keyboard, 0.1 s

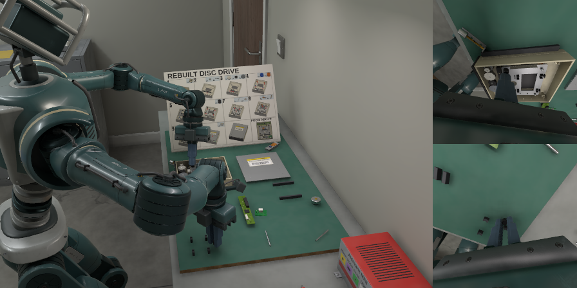R -27 723 833, 1 100 1, 75 0 -66, 11. L -104 702 1204, -6 95 -31, 98 0 -19, 0. Base. Camera 762, -2 47 88, 100 3 0

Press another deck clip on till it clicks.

R> d1 r6 w17 x4 L> a6 r9 s2 i1 q1
